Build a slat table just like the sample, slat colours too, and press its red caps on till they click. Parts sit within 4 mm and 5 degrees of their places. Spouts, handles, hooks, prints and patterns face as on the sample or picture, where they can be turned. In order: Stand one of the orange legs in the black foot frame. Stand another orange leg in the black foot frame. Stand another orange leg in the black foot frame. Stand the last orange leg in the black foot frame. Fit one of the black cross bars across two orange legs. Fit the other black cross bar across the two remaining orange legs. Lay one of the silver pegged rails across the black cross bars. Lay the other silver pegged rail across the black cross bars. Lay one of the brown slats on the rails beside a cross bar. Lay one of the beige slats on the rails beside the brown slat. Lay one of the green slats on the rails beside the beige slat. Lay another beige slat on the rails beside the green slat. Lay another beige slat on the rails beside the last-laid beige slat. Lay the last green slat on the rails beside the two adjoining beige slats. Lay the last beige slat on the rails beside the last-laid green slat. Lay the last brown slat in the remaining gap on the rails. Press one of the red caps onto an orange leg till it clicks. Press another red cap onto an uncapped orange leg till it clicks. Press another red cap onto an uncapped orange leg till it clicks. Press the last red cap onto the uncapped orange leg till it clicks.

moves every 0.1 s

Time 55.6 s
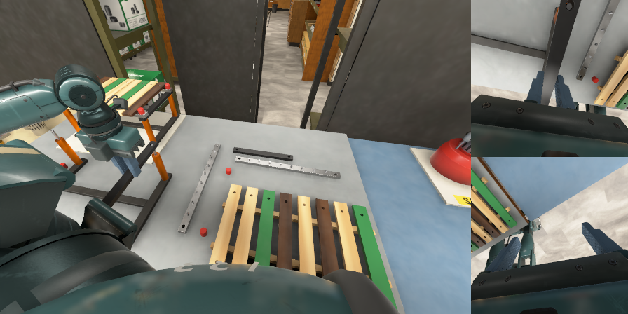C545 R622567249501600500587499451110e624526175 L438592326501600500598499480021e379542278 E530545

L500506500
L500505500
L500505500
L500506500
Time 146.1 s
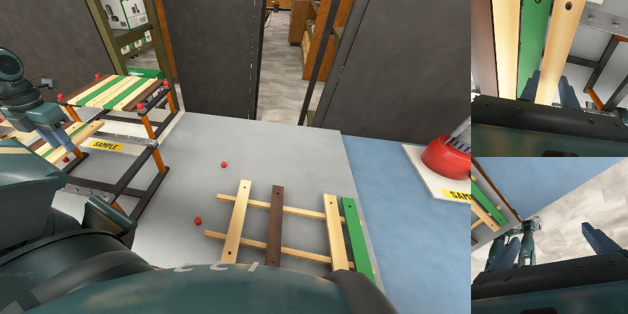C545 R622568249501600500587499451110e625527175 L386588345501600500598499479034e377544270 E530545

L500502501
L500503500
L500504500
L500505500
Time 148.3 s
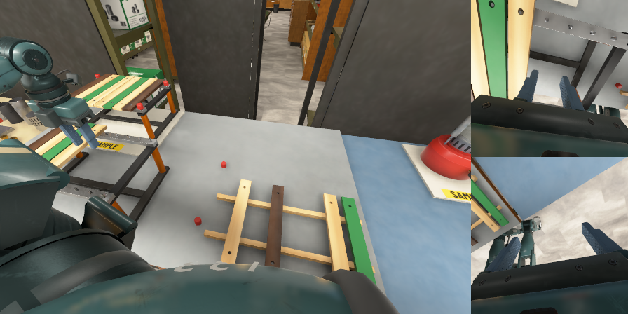C545 R622568249501600500587499451110e625526175 L405586345500600500598499479040e378544276 E530545

L555506496
L554507493
L554507491
L553507489
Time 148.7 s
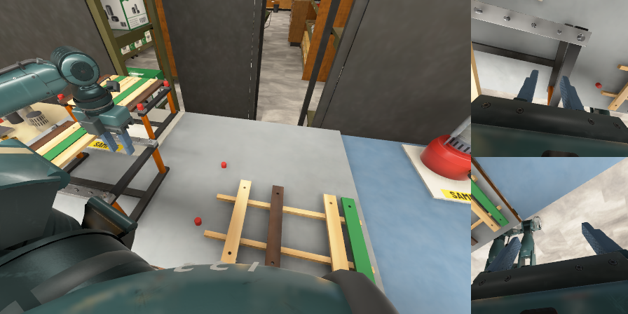C545 R622568249501600500587499451110e625527175 L429589342500600500598500479040e381542285 E530545

L552507486
L551508484
L551509482
L550511480
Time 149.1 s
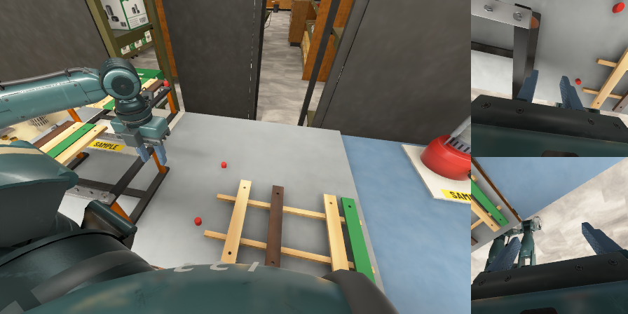C545 R622568249501600500587499451110e625527175 L451593336500600499598500479040e386540298 E530545

L549512477
L547512475
L546512473
Re500501500 L545512471e536498537
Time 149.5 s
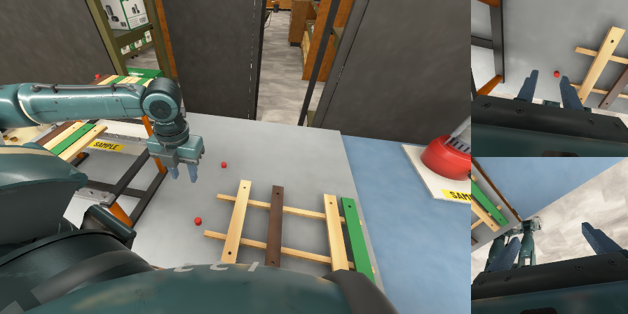C545 R622568249501600500587499451110e625527175 L472598325499600499598500479040e397540314 E530545

L544512469e541497537
L542511468
L540512466
L535511468
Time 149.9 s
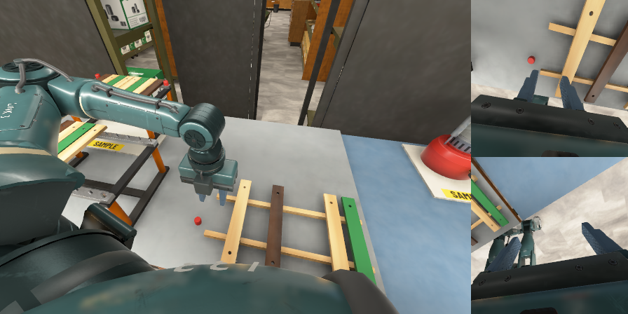C545 R622567249501600500587499451110e625526175 L490603311499600499598501479040e418540330 E530545

L529509472
L522506479
L515504485
L507502492
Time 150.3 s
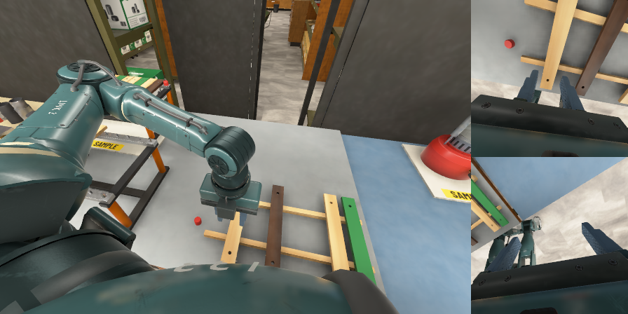C545 R622567249501600500587499451110e625526175 L499605302499600499598501479040e433542336 E530545

L502501497
hold
hold
L501506506
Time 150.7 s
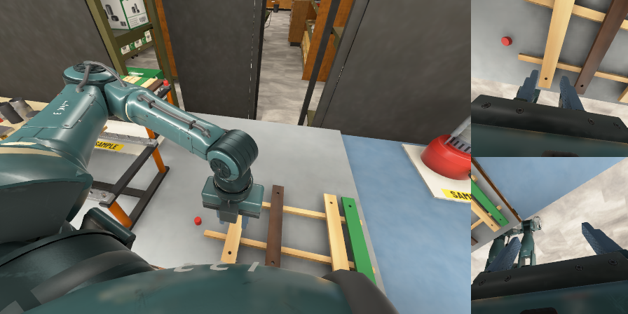C545 R622567249501600500587499451110e625526175 L500606301499600499598501479040e434543336 E530545

L503512513
L504518519e496504499
L504522522
L505523521
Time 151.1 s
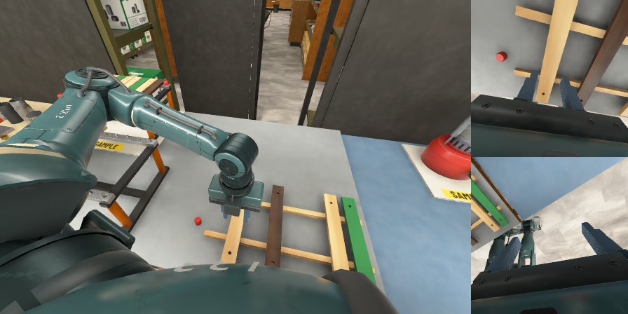C545 R622568249501600500587499451110e625526175 L502614309499600499598501479040e433545336 E530545

L504521519
L503519513
L502517508
L501514503
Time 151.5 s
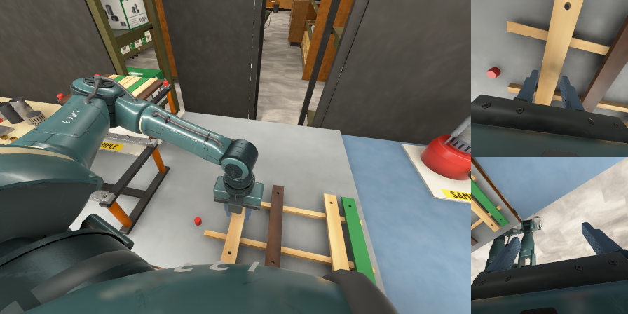C545 R622568249501600500587499451110e625527175 L503622314499600499598500479040e433549336 E530545

L500511501
L500506500
hold
hold
hold
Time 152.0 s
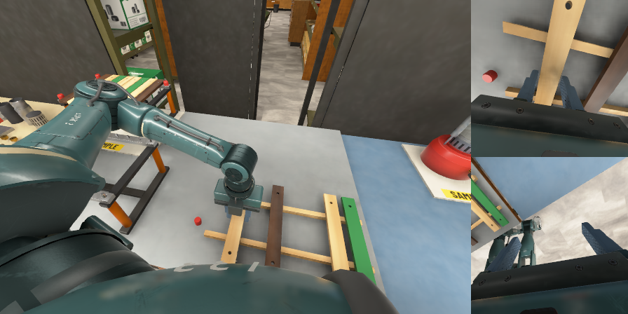C545 R622568249501600500587499451110e625527175 L503625314499600499598500479040e434550335 E530545

L500500500500500500460
hold
hold
hold
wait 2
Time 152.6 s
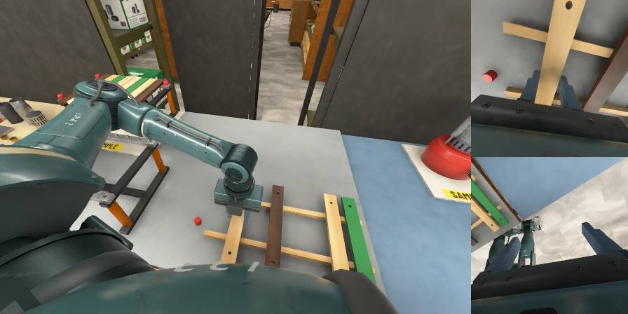C545 R622568249501600500587499451110e625526175 L503625314499600499598500479034e434550335 E530545

L500490500
L498480501
L489472503
L477470506e470480492
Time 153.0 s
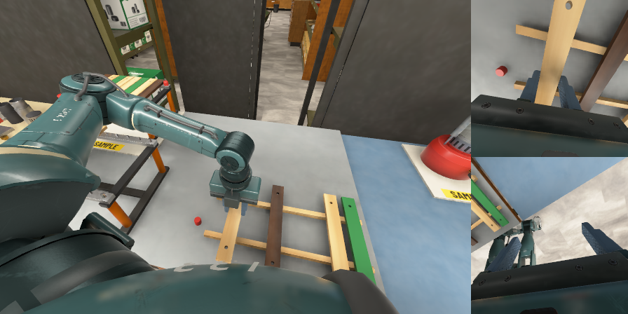C545 R622568249501600500587499451110e625526175 L500616315500600499598500479034e430547335 E530545

L465471509
L458474511
L455476512
L454476512
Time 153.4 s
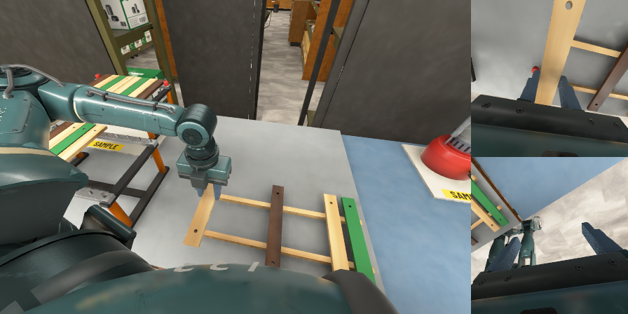C545 R622568249501600500587499451110e625527175 L482604320500600499598500479034e410540325 E530545

L454476512
L454476512
L454476512
L454476513
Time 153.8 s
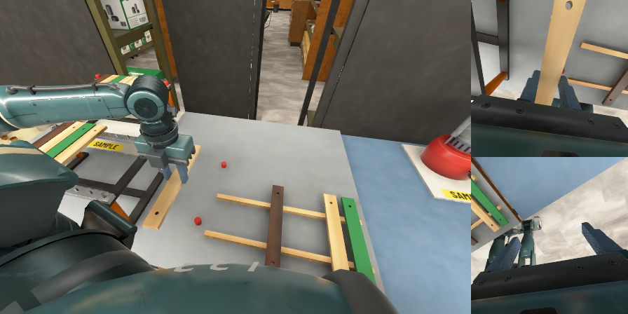C545 R622568249501600500587499451110e625527175 L462594325501600499598499479034e391539306 E530545

L455476513
L454477512
L453481513e485510464
L451486513
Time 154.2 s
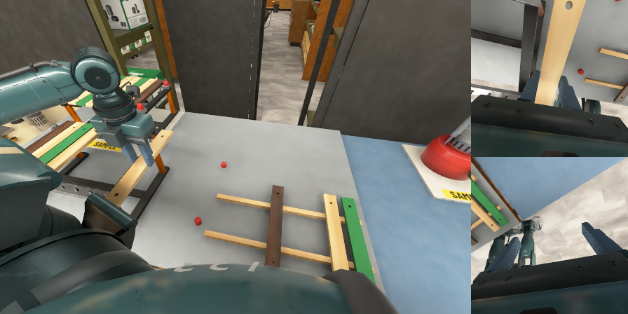C545 R622568249501600500587499451110e625527175 L442585330501600499598499479034e382542289 E530545

L450493513
L449498513
L448500514
L448501514e496504480
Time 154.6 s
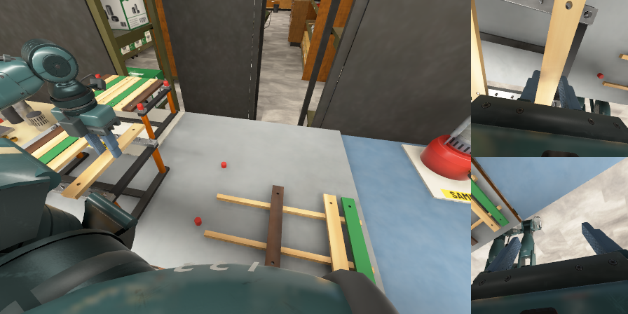C545 R622568249501600500587499451110e625527175 L420584336501600499598498479034e378545276 E530545

L449501514
L451501513e498494489
L456501512
L464502510
